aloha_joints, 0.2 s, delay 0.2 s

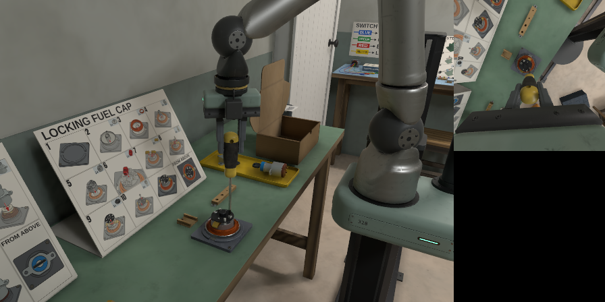R joints 54 5 6 117 -2 58 -83, 303 -295 1029, -1 -1 -100, -59 81 0, 31. Torso joints 487. Base. Camera 915 37 1327, -80 -44 -40, -49 87 1
[0.936, 0.089, 0.108, 2.046, -0.031, 1.011, -1.441, 0.28, 0.487, 0.000, 0.000, 0.000]

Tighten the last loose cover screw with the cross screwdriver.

[0.940, 0.090, 0.112, 2.062, -0.032, 0.983, -1.712, 0.00, 0.487, 0.000, 0.000, 0.000]
